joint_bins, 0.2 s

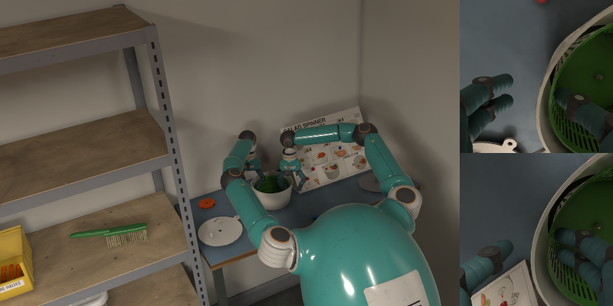R joints 141 45 -100 78 116 -82 1, 574 -45 78, -1 0 -100, 54 84 -1, 42, tips 0 -32 146, 12 26 145, -12 27 146. L joints 132 38 -90 48 -74 92 -86, 670 101 77, 0 0 -100, -55 -84 0, 41, tips 0 27 144, 12 -31 147, -12 -31 147. Torso joints 320. Base. Camera -915 632 1170, 84 -24 -48, -33 -94 -11

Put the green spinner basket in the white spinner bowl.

130 126 130 123 130 123 127 104 128 128 128 128 131 129 128 129 128 131 127 129 127 129 131 129 101 128 131 129 128 128 128 128 128 128 128 128 128 128
